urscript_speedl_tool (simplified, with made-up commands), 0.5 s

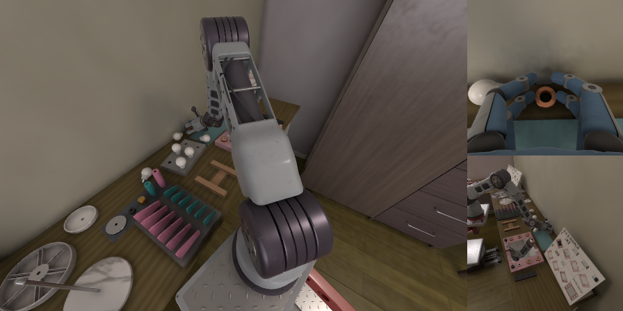R -259 542 767, -71 54 46, 54 0 84, 21, tips 18 -19 145, 18 17 144, -18 25 146, -18 -25 146. Base. Camera 571, 0 72 70, 100 0 0

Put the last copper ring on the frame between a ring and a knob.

speedl(in_tool([0.016, 0.001, -0.012, 0.00, 0.00, 0.00]), a=5)
rq_move(188)
set_thumb([0.000, 0.000, 0.000])
set_index([0.000, 0.000, 0.000])
set_middle([0.000, -0.004, 0.001])
set_ring([0.000, 0.000, 0.000])
set_base([0.000, 0.000, 0.000])
